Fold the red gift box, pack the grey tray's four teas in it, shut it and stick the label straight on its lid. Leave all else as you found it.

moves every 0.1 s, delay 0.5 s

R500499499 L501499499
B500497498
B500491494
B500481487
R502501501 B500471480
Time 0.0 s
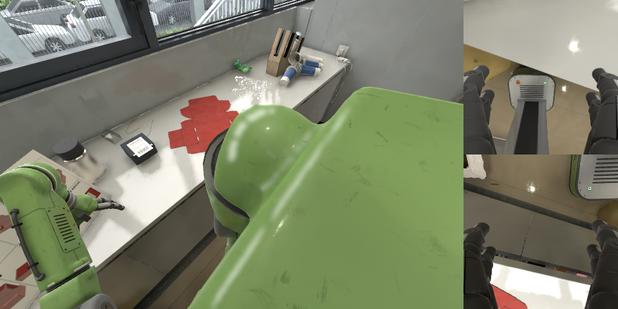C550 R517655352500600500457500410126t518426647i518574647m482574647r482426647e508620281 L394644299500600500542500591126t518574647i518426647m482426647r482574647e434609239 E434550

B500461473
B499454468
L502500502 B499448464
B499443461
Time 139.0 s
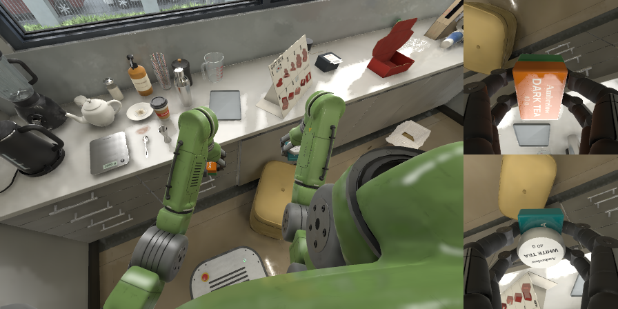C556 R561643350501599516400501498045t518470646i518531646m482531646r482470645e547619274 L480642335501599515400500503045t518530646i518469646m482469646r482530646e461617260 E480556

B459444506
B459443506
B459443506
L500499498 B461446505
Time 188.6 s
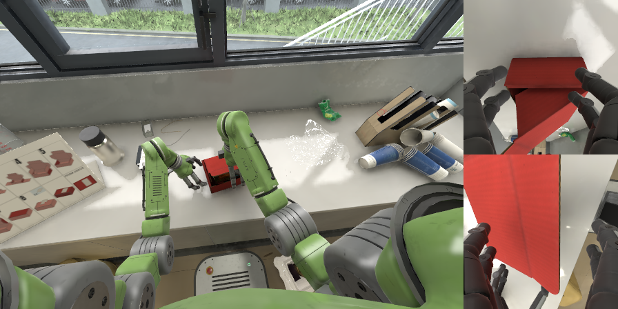C556 R501660339501600499527499404126t518426647i518574646m482574647r482426647e534617273 L463678345541590513469500595086t519551647i518449647m482449647r482549647e445640262 E493556

R499513498497498499500
R499512498498498499500
R499508499
hold
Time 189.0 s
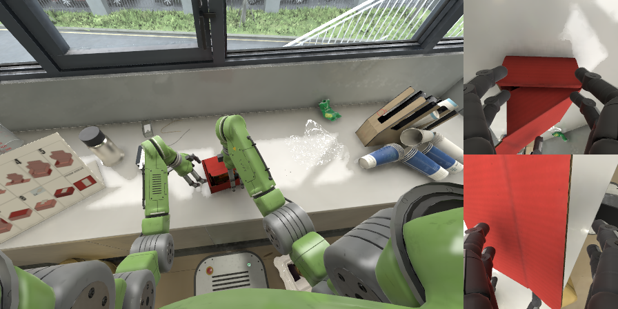C556 R500665338502600495530495405126t518426647i518574646m482574647r482426647e534619274 L463678345541590514467500595086t519551647i518449647m482449647r482551647e445640262 E493556

Rt500500499
hold
hold
hold
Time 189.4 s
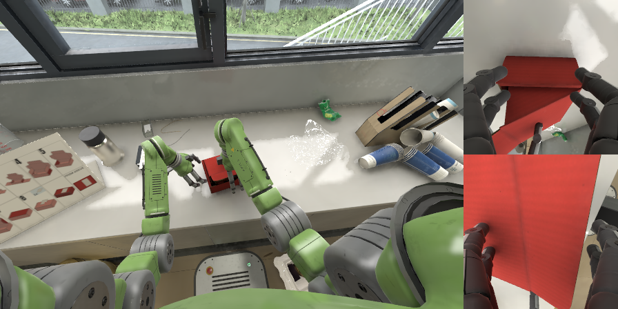C556 R500670338503600492532491406126t518426647i518574646m482574647r482426647e533620275 L463678345541590514467500595086t519551647i518449647m482449647r482551647e445640262 E493556

R501499499t500500501
Rr500501500
R501499498
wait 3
L506506501500500501500
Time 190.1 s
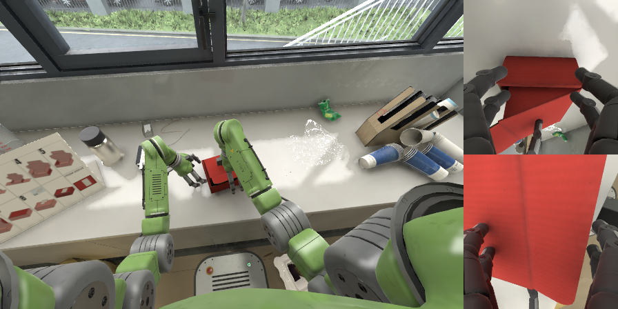C556 R500671338503600492533492406126t518426646i518574646m482574647r482425647e533620275 L463678345541590514467500595086t519551647i518449647m482449647r482551647e445640262 E493556

R499501500499500500500 L510513502
R494504502495500499500 L509516502
R489508504491500497500 L504514500
R486508509488500496500 L501509500
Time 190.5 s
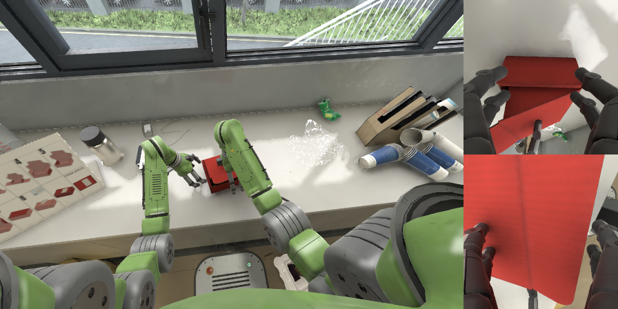C556 R500670338503600492533492406126t518426647i518574646m482574647r482426646e533620275 L463678345541590514467500595086t519551647i518449647m482449647r482551647e445640262 E493556

R486508514489500496500t500501500
R489507518497500499500
R493509517505500502500t500500499 Lm500502501r500502501
R497510510511500504500r500499500 Lm500503501
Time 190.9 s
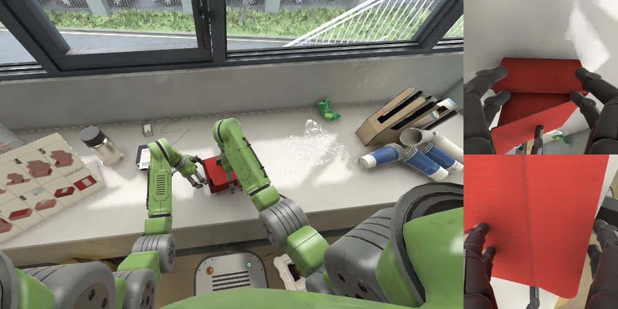C556 R497672339505599486532485407126t518426647i518574646m482574647r482426647e530618280 L465682347540591514468500595086t519551647i518449647m482448646r482550646e446640263 E493556

R500510502513500505500i500492504m500492503
R501508497513501505500i500490504m500490504
R502508495512501505500i500497501m500497501
R503510495514500505500m500501500
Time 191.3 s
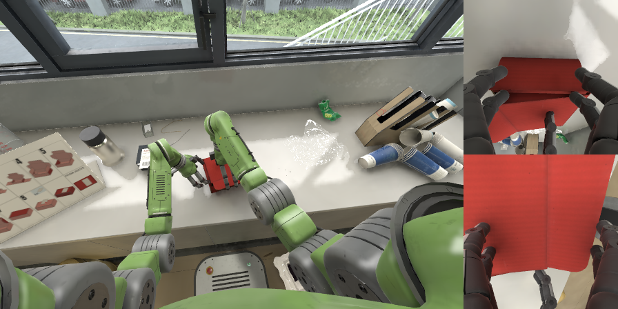C556 R493675345507598479532478408126t518427647i518580644m482580644r482426647e525616290 L465683347541590514467500595086t519551647i518449647m482448646r482551646e446640263 E493556

R503515495516500506500i500501500m500501500r500501500 Lr500499501
R502518496517500506500m500501500
R502517496517500506500 Lr500498500
R503513494517500506500
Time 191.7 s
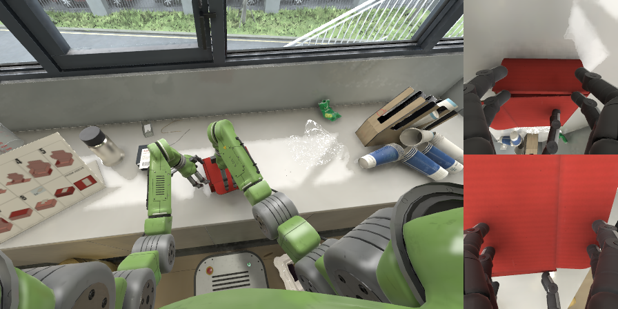C556 R493679345501600496532496405126t518426646i518573647m482573647r482425647e529624280 L465683347541590515467499595086t519551647i518449647m482449646r482552647e446640263 E493556

R504510492517500506500t500500501 Lr500497500
R503509492515500506500m500498501 Lm500500501
R503508494512500505500m500497501
R502505497i500497501m500496501 Lr500496501
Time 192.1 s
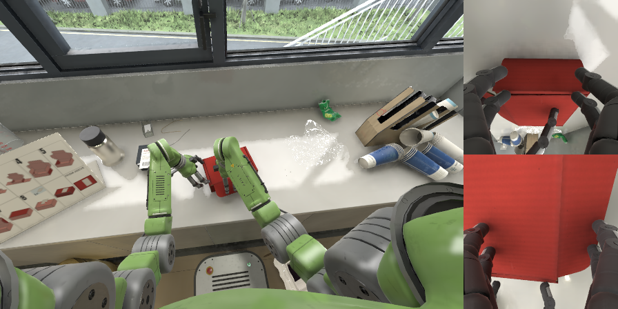C556 R493684345494598519532520407126t518426646i518575646m482575646r482426646e536632267 L465683347541590515467499595086t519551647i518449647m482450646r482553647e446640263 E493556

R501502499503500501500i500496501m500496501
Ri500496501m500496501
Ri500497501 Lm500500501r500495501
R500500501 Lm500500501
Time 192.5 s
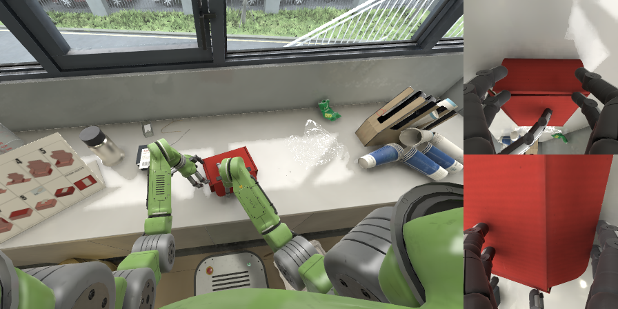C556 R494688342487592537530539413126t518425647i518576646m482577646r482426646e543637254 L465683347541590514467500595086t519551647i518449647m482450646r482553646e446640263 E493556

R502497500501499501500
R503494499502499501500t500501500m500497502 Lr500495501
R502492501i500497502 Lm500500501
R500491504500499500500m500496502r500502501 Lr500495501
R499492507498499499500t500501500i500497501m500497501r500501500 Lr500494501
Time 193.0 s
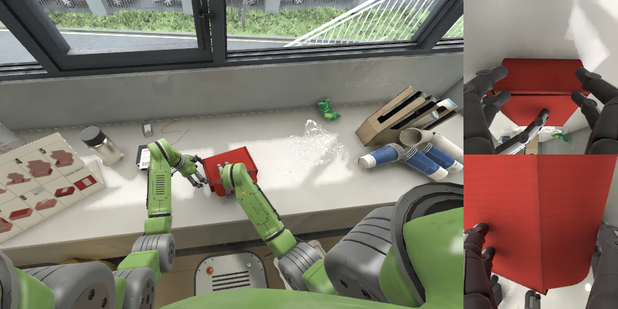C556 R494688342486591539529542414126t518426647i518574646m482574646r482426646e544637253 L465683347541590515467500595086t519551647i518449647m482449647r482552646e446640263 E493556

R498494509497500498500m500496501r500501500
R498496508i500495501 Lm500499501
hold
Rm500494502
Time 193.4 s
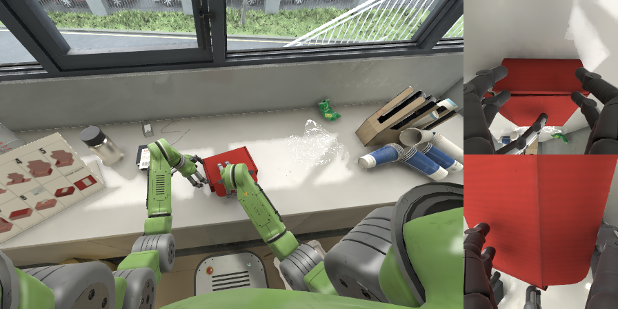C556 R495685342485590540530543415126t518427647i518575646m482574646r482426647e545637252 L465683348541590515467500595086t519551647i518449647m482449647r482552647e446640263 E493556

Ri500495502
R501498500499500500500t500498500i500496502m500495502r500499500 Lr500494500
R505495491495499499500
R510492482491499497500t500499500m500496502r500499500 Lm500499500
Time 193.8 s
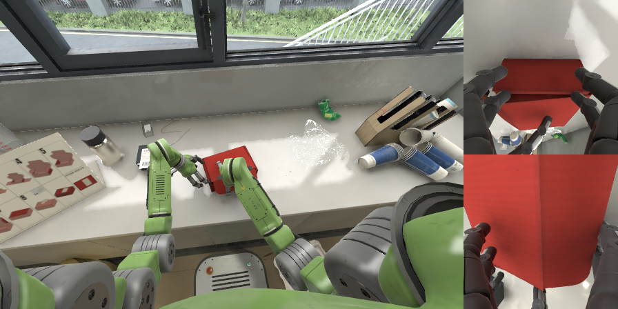C556 R494684343487592537531539413126t518428647i518574646m482575646r482427647e543636255 L465683348541590515467499594086t519551647i518449647m482449647r482552647e446640263 E493556

R509490486486499494500 Lr500494501
R503490495483499493500i500501500m500501500 L502506496
R499489503480500492500t500501500i500503499m500503499 L501501497m500501500
R498489504480500492500 L501497499
R498488506480500492500 L502494503499500501500
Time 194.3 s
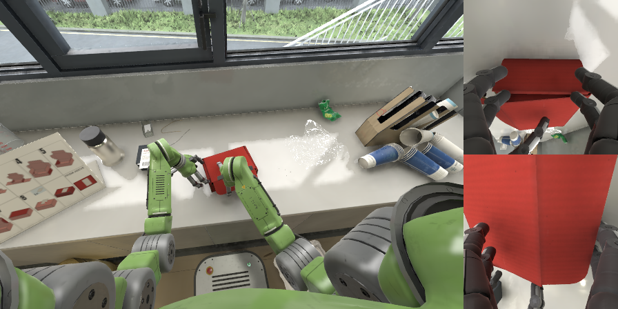C556 R496682339488594531532534411126t518425647i518572647m482571647r482426646e543635255 L465683347541590514467500594086t519551647i518449647m482448647r482551646e446640263 E493556

R497488506480500493500 L504494506500499501500
R496488509480500493500m500501500 L503500504r500502500
R496489511482500493500 L501508501500499500500r500504499
R497492508488500495500 L500513499r500505499
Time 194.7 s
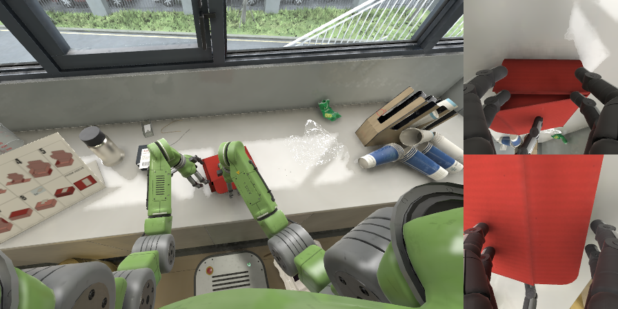C556 R497678338498600507534507406126t518426647i518573647m482573647r482426646e536629268 L465682347540590514467500594086t519551647i518449647m482449647r482549647e446640263 E493556

L500516499
L500516498r500507500
Lr500508501
Lm500503502r500509501
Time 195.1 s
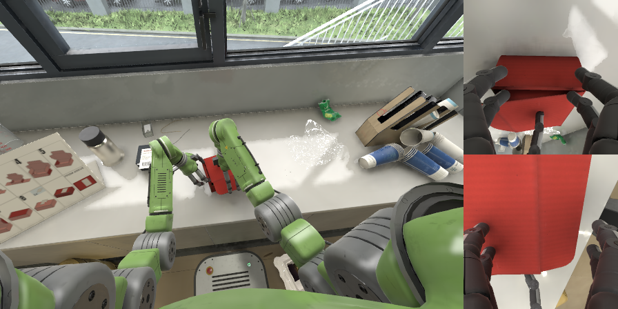C556 R496674341507598480534479408126t518426647i518574647m482574647r482426647e527617285 L466682349539591515466499594086t519551647i518449647m482448647r482546647e446640264 E493556

L500515498m500503502r500510501
Lm500504502r500511501
Lm500504503r500512501
R500501502 Lr500513501
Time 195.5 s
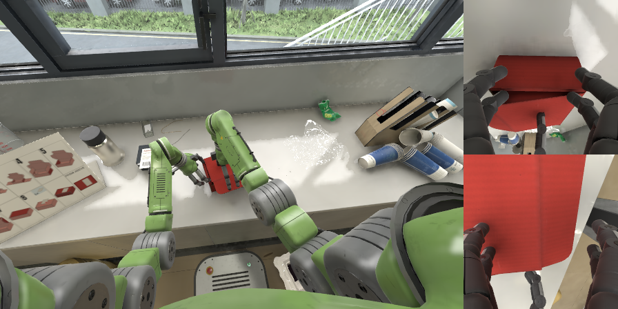C556 R495673342509597475533474409126t518426647i518574647m482574647r482426647e525615290 L466683350541590516466499594086t519551647i518449647m482447645r482546646e446640266 E493556

R500501503 Lm500504503r500513501
Lr500513501
Lm500504502r500513500
Lr500514500
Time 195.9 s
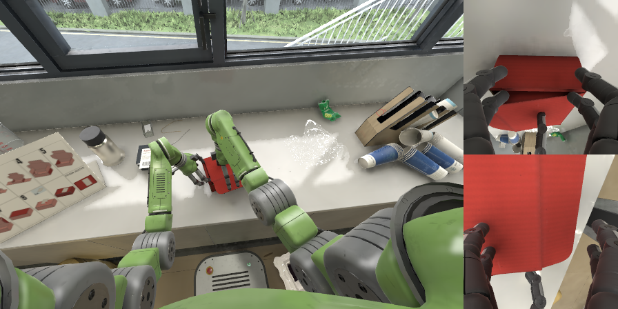C556 R495673342509597476533474409126t518426647i518574647m482574647r482426647e525615290 L466682350542590516466499594086t519551647i518449647m482448645r482546646e446640265 E493556

Lr500515500
Lr500515499
Lr500515499
hold
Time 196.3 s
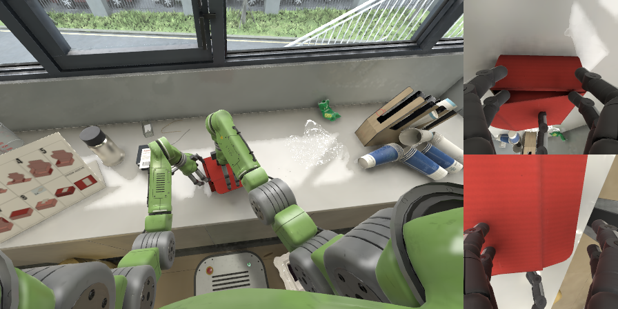C556 R495673343509597476533474409126t518426647i518574647m482574647r482426647e525615291 L466682350542589515466500594086t519551647i518449647m482448647r482548647e446640265 E493556

Lr500511499
Lm500505502r500509499
R500502502501500500500 Lr500508499
R498507506506500502500 Lr500507499
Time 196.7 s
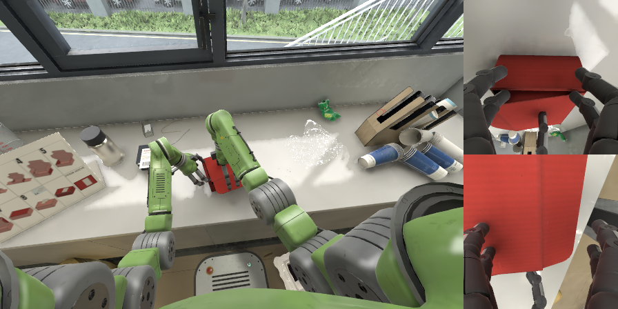C556 R495673343509597476533474409126t518426647i518574647m482574647r482426647e525615291 L466682350542589515466500594086t519551647i518449647m482449646r482553647e446640266 E493556

R497511509511500504500 Lr500506500
R496514510514500506500 Lr500505500
R497514510515501506500 Lm500506502r500504500
R498513506514501505500 Lr500503500
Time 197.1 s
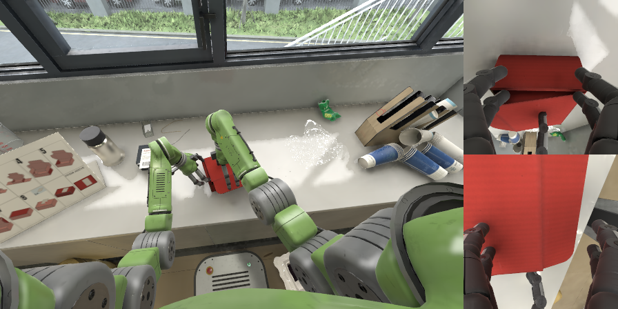C556 R495673343509597476533475409126t518426647i518574647m482574647r482426647e525615290 L466682350542590515467500594086t519551647i518449647m482448646r482555647e446640266 E493556

R500513501512500505500
R501512499512500505500 Lr500502500
R501512499512500505500 Lr500501500
R500512501513500505500m500498501 Lm500507502r500500501
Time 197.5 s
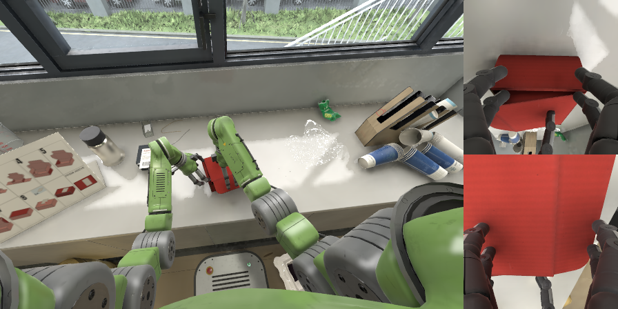C556 R494678347502600494534494406126t518426647i518574646m482574647r482426647e528623284 L466682350542590515467500594086t519551647i518449647m482448647r482555646e446640266 E493556

R500512502514500505500i500498501
R499511505514500505500m500497501 Lr500499501
R499511506513500505500 Lr500498501
R501511500515500506500i500497502m500496501 Lr500497501
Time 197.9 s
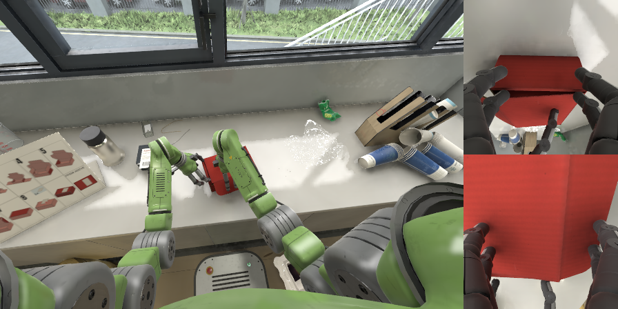C556 R494682348496599511534512407126t518426647i518575646m482575646r482426647e533630274 L466682350542590515467500594086t519551647i518449647m482448647r482555646e446640266 E493556

R503510494516500506500t500501501i500496502m500495502r500502501 Lm500508502
R503502495509500503500t500505502i500490504m500490504r500508503 Lr500496501
R500493501499500500500t500507502i500487503m500488504r500511503 Lr500496501
R498488506494500498500t500507502i500487504m500488504r500511503 Lr500494500
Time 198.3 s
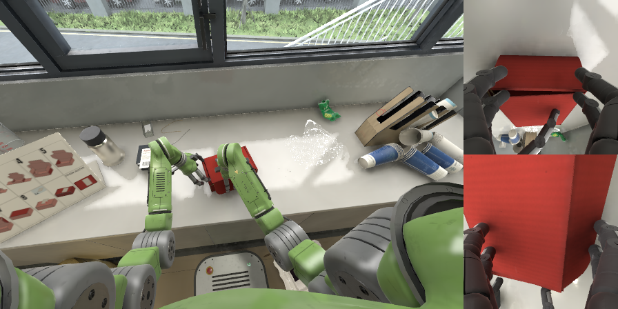C556 R493685349490595529532530410126t518426647i518576646m482576646r482426647e537635266 L466682350542590515467500594086t519551647i518449647m482448647r482555646e446640266 E493556

R498489508493500497500t500506501i500488503m500488503r500509502
R498493506495500498500m500490503r500508502 Lm500509501r500493500
R499497504497500499500t500503501 Lr500492501
hold
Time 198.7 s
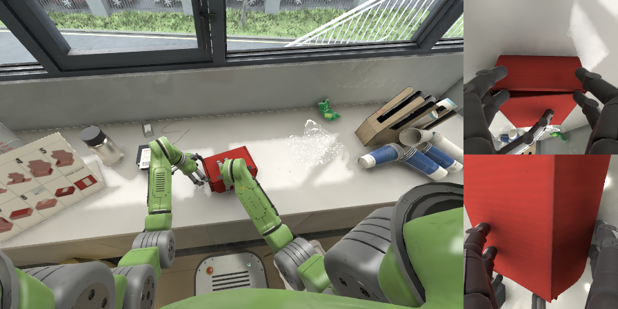C556 R494686347486591539531541414125t518430648i518572648m482572648r482431648e541637258 L466682350542590515466500594086t519551647i518449647m482448647r482555647e445640266 E493556

Rr500507502 Lm500511502r500491502
Rm500494502 Lr500490502
R499499504497500499500 Lm500511502r500489502
R499495506495499498500 Lr500488502
